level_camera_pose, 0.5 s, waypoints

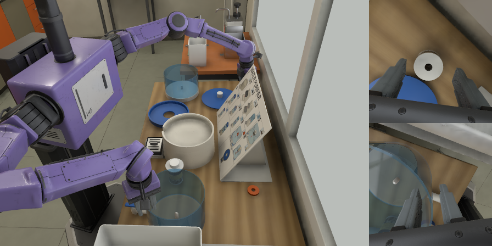R -150 724 491, 0 100 -1, -90 -1 -44, 32. L 282 778 1225, 14 99 7, 44 0 -90, 78. Base. Camera 850, -3 63 77, 100 5 0
R462681373500600499410499456032 L571694556514599507544500410078 B500500500

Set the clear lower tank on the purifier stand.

R462689373500600499410500456032 L570694557514599507545500410078
